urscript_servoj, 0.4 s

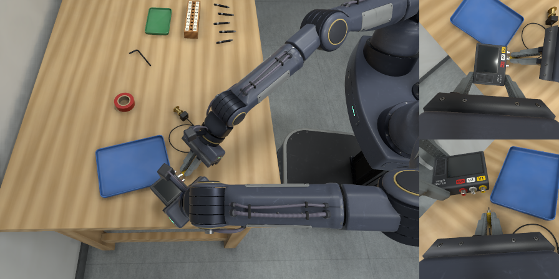R joints -32 99 16 21 -32 35 -3, 660 298 18, 44 46 -77, 72 -69 0, 9. L joints 42 60 45 53 -40 60 -49, 657 402 80, 32 -26 -91, -63 -78 0, 69. Torso joints 508. Camera 583 592 775, 3 -46 -89, -99 -11 3
servoj([-0.5575, 1.7199, 0.2805, 0.3614, -0.5602, 0.6164, -0.0588]) # right
rq_move(233) # right
servoj([0.7330, 1.0431, 0.7855, 0.9264, -0.7025, 1.0443, -0.8470]) # left
rq_move(94) # left
set_torso([0.508])

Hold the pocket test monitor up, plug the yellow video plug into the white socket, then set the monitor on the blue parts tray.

servoj([-0.4792, 1.4568, 0.3023, 0.7708, -0.5545, 0.5074, -0.0405]) # right
rq_move(255) # right
servoj([0.7574, 0.9907, 0.7805, 1.0623, -0.6999, 0.9675, -0.7815]) # left
rq_move(117) # left
